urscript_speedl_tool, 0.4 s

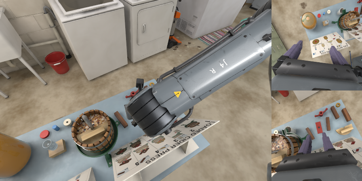R -3 464 263, -16 82 55, 96 0 27, 38. L -520 142 -45, 1 98 22, 100 -1 0, 94. Base. Head -29 53. Camera 705, 0 80 60, 100 0 0

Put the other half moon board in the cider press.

speedl(in_tool([-0.059, 0.145, 0.146, -0.65, 0.00, 0.94]), a=5) # right
rq_move(152) # right
speedl(in_tool([0.000, 0.000, 0.000, 0.00, 0.00, 0.00]), a=5) # left
rq_move(0) # left
set_base([0.000, 0.000, 0.000])
set_head([0.00, 0.00])
